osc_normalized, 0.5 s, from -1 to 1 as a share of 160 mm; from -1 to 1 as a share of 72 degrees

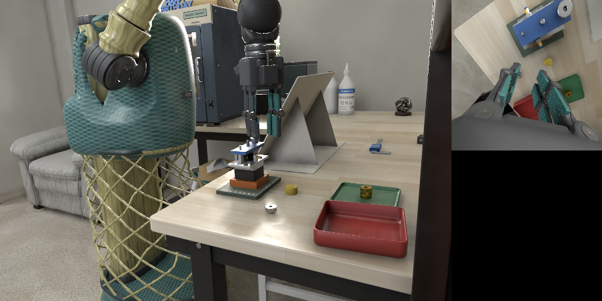R 630 -350 928, 0 -1 -100, 72 69 0, 34. Camera 901 -1020 1054, -47 85 -23, 88 47 -6

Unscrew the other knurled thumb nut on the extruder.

[-0.154, 0.239, -0.001, 0.001, 0.003, -0.657, 0.38]
